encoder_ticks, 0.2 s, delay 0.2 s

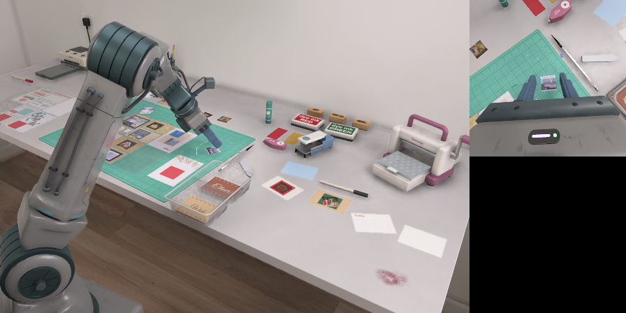R joints 36 29 53 106 -69 53 -86, 624 -46 39, 42 -37 -83, -67 -75 0, 47. Torso joints 160. Camera -273 -547 602, 77 37 -52, 44 -90 1
2455,2382,2646,3256,1268,2651,1070,47,160

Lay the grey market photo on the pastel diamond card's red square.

2452,2387,2641,3264,1254,2640,1079,42,160
